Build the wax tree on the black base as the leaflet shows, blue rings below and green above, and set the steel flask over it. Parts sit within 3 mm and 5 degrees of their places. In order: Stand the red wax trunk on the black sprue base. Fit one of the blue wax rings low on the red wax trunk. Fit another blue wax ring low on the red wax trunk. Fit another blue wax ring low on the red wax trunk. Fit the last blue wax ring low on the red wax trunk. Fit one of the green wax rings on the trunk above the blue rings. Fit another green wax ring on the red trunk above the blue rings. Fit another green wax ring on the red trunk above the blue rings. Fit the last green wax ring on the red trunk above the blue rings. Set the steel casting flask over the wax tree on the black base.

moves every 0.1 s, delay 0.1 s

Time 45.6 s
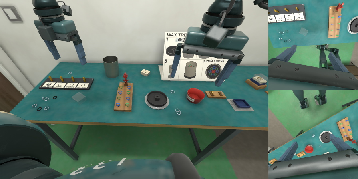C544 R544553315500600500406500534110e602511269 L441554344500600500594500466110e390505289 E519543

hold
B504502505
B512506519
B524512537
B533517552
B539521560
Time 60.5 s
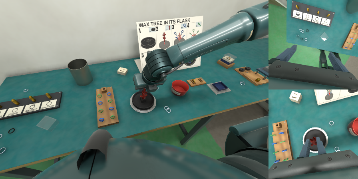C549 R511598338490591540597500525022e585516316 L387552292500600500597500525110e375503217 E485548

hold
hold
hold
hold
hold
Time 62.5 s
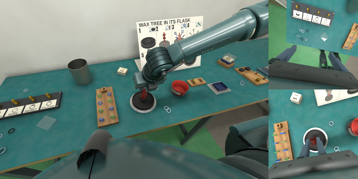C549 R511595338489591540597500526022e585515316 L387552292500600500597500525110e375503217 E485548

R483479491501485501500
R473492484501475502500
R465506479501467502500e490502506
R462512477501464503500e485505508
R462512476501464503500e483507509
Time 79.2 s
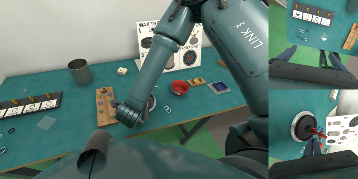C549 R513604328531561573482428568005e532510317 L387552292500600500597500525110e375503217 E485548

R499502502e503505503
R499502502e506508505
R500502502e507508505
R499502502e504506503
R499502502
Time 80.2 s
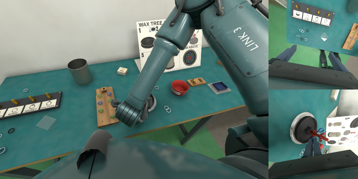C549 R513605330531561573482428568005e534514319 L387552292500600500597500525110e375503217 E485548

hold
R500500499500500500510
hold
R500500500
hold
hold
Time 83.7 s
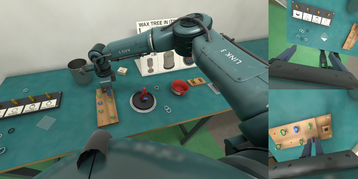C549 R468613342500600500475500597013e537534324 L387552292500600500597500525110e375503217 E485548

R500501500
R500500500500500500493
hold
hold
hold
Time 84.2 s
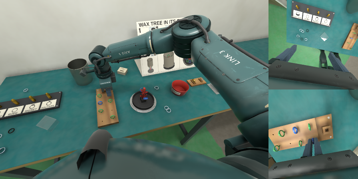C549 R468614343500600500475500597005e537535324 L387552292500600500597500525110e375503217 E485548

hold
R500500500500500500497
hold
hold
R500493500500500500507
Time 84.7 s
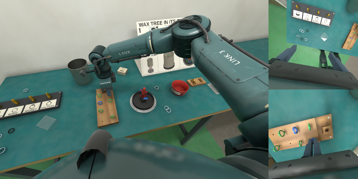C549 R468614342500600500475500597005e537534324 L387552292500600500597500525110e375503217 E485548

R501486500
R503476501499503501500
R508470502497507502500e513482501
R521469504492515504500
R532471505487524507500
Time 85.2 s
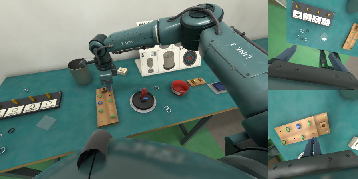C549 R471603343497600497482503598005e541529324 L387552292500600500597500525110e375503217 E485548

R538473506485529509500
R538475506485529509500
R537477505484529508500
R537478505484529508500
R537480505485529508500
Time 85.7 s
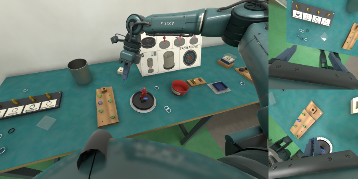C549 R491588346473593477533532589005e569527324 L387552292500600500597500525110e375503217 E485548

R537482505485529509500
R536489502485529509500e549505478
R536498497485529508500
R532513490486526508500
R528527484488523507500
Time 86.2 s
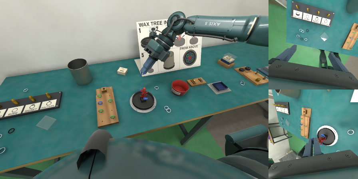C549 R512583347444579476564560548005e597530313 L387552292500600500597500525110e375503217 E485548

R523533482490519506500
R517532484492515504500
R509527490495509502500
R502522495498503501500
R497515498
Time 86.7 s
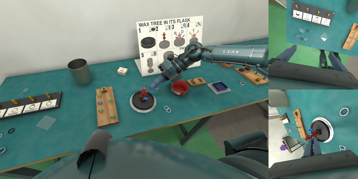C549 R521599339431570482568571519005e612539301 L387552292500600500597500525110e375503218 E485548

R496509498500500500500
hold
R499501500
hold
hold
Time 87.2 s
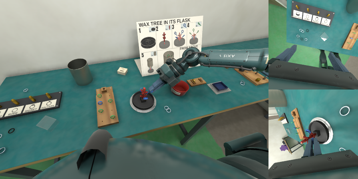C549 R520603339431570482568571519005e611540301 L387552292500600500597500525110e375503217 E485548

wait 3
R501501500500501500500
R502503500500501499500
R501503500
R499502500
hold
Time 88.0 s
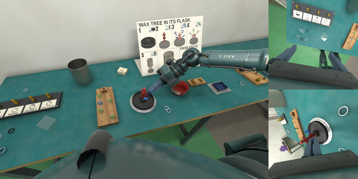C549 R520604339432571483569571518005e611540301 L387552292500600500597500525110e375503217 E485548

R499501499
R499501499
R499501500
R498502500
R498502500
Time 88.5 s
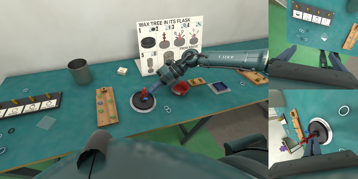C549 R520604338432571483569570518005e611540302 L387552292500600500597500525110e375503217 E485548

R498502499
R498502499
R497502499
R498502500
R498502500
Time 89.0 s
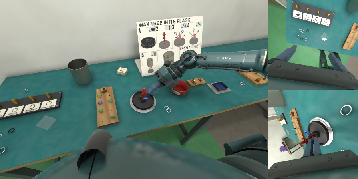C549 R518605338432571482569571518005e611541302 L387552292500600500597500525110e375503217 E485548

hold
hold
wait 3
R500500500500500500510
hold
hold
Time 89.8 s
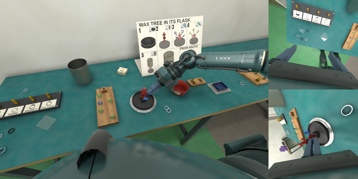C549 R518606338432571483569570518006e610541303 L387552292500600500597500525110e375503217 E485548

hold
hold
hold
R507495501
R512488503501500500500
R505477505502497499500e502489499
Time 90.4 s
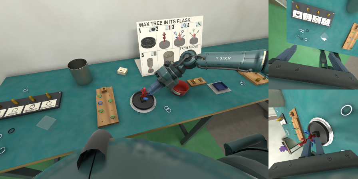C549 R519605338432571483569570518015e611541302 L387552292500600500597500525110e375503217 E485548

R492470507504491497500e490485510
R474475510509483495500e474485525
R461485511512475493500
R455492508514471491500
R454497502515470491500
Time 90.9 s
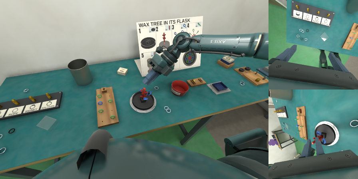C549 R511593343442578476566562543015e601535311 L387552292500600500597500525110e375503218 E485548

R455502494516470492500
R457507488516470491508
R458510485515470491500e441488515
R457511484515470491500
R457512484516470492500
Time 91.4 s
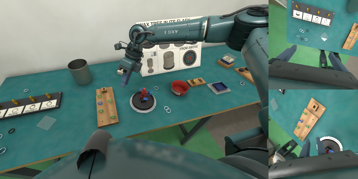C549 R486595339472593476535533588023e569528324 L387552292500600500597500525110e375503217 E485548

R457512484516470492500
R459512484515471492500
R462512485513473492500
R473515489509481494500
R486517494505490497500
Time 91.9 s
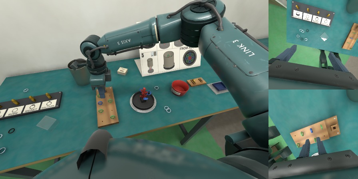C549 R463601330497600495483504599023e536526323 L387552292500600500597500525110e375503218 E485548

R495514498
R499509500
R500504500
hold
hold
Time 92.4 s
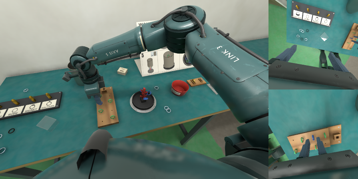C549 R459608329500600500475500597023e530529322 L387552292500600500597500525110e375503217 E485548

hold
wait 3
R500509500500500500490
R501517500
R501517500
R500510500
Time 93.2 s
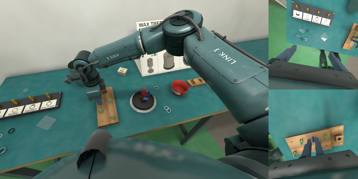C549 R459612329500600500475500597013e530531322 L387552292500600500597500525110e375503217 E485548

R500505500
hold
R500500500
R500500500500500500493
hold
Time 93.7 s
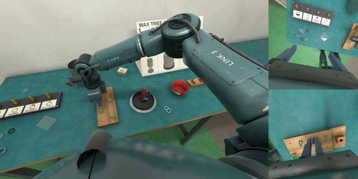C549 R459614329500600500475500597013e529533322 L387552292500600500597500525110e375503217 E485548

hold
hold
hold
R500500500500500500497
hold
hold
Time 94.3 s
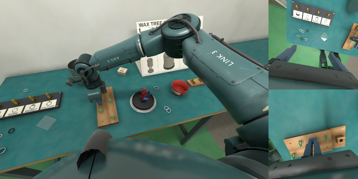C549 R459614329500600500475500597005e530533322 L387552292500600500597500525110e375503217 E485548

R500493500500500500507
R501486500501501500500
R504478501502504499500
R508474502505509497500e504474497
R517480504509518494500
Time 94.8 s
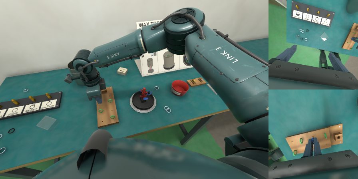C549 R460609329501600501477499597005e531529322 L387552292500600500597500525110e375503217 E485548

R525490505513526492500
R529495505515530491500
R530496505515530491500
R530497505515530491500
R530497505515530490500
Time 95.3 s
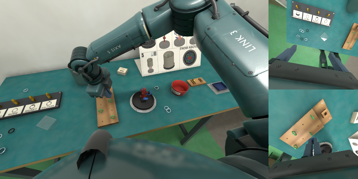C549 R473602331519596520522476595005e530516319 L387552292500600500597500525110e375503217 E485548

R530496504515530490500
R530495503515530491500
R530495502516530491500
R529495502515530491500e495506500
R528496502514529491500e499509503
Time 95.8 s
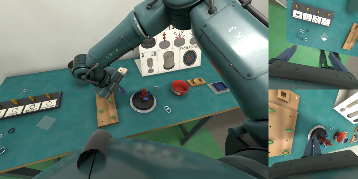C549 R490600333549583527560445558005e525513316 L387552292500600500597500525110e375503218 E485548

R527498501513527492500e498508502
R520505501510519494500
R513512500505510496500
R508512501
R505508501501501500500
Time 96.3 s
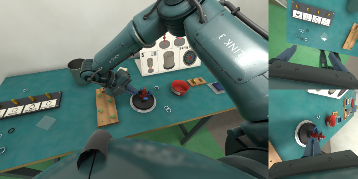C549 R502601334568571518568429518005e524517317 L387552292500600500597500525110e375503217 E485548

R502504500
hold
hold
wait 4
R499500499500499500500
R499500498501498500500
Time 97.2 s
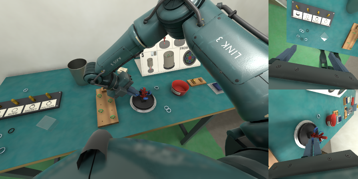C549 R503603334569571518569429517005e525518317 L387552292500600500597500525110e375503217 E485548

hold
R501500500
R501501501
R501501501
R501502500
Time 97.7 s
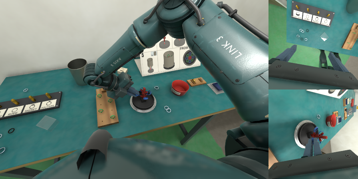C549 R503603334568570520568429517005e524518317 L387552292500600500597500525110e375503217 E485548

R502502500
R502502500
R502502500
R502502501
R502502501
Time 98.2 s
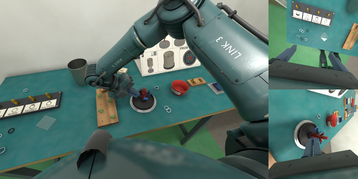C549 R504604334568570520568429518005e525518317 L387552292500600500597500525110e375503217 E485548

R502502501
R502502500
R502502500
Re504504503
hold
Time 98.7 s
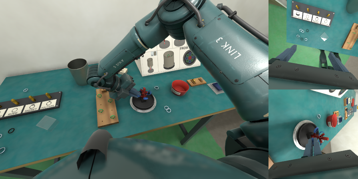C549 R505605334568570520568429518005e525519318 L387552292500600500597500525110e375503217 E485548

hold
hold
R500500500
R500500500500500500510
hold
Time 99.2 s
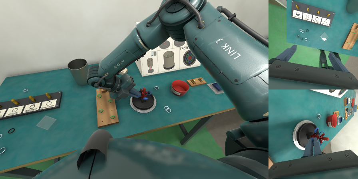C549 R505606334568570520568429517005e526520319 L387552292500600500597500525110e375503217 E485548

hold
hold
hold
hold
R493495498
R486488497499499500500
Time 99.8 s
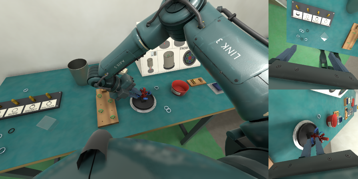C549 R505605334568570520568429517015e526520319 L387552292500600500597500525110e375503217 E485548

R484480497495494500500
R484477499491488500500
R481486500485481499500
R478499500480475499500
R477505500477472499500
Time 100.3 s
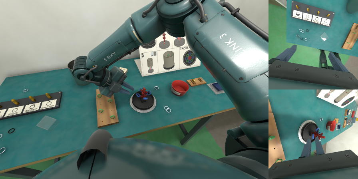C549 R495597333564574521560434545015e524517317 L387552292500600500597500525110e375503218 E485548

R476505500477471499500
R476505499478471499500
R476505498478471499508
R476505499477471499500
R476505499477472499500
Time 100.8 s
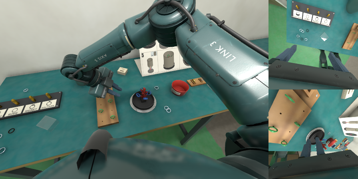C549 R482600332554582520520464591021e521522316 L387552292500600500597500525110e375503217 E485548

R477505498478472498500
R479506498480474499500
R485511499485481500500
R491515500491488500500
R496513500
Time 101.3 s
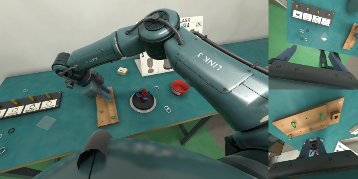C549 R472604332548587513477498597023e515530315 L387552292500600500597500525110e375503217 E485548

R499509500499499500500
hold
R500501500
hold
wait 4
R500509499500500500490
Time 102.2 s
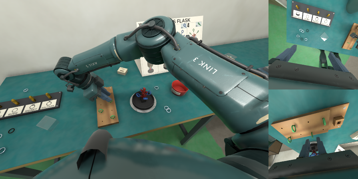C549 R471607332548587512475500597023e514533315 L387552292500600500597500525110e375503217 E485548

R501517499
R501516499
R500510500
R500505500
hold
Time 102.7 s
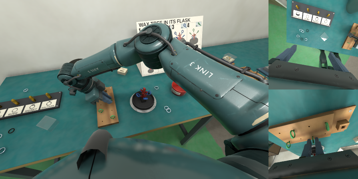C549 R471613331548587512475500597013e513536314 L387552292500600500597500525110e375503217 E485548

hold
R500500500500500500486
hold
hold
hold
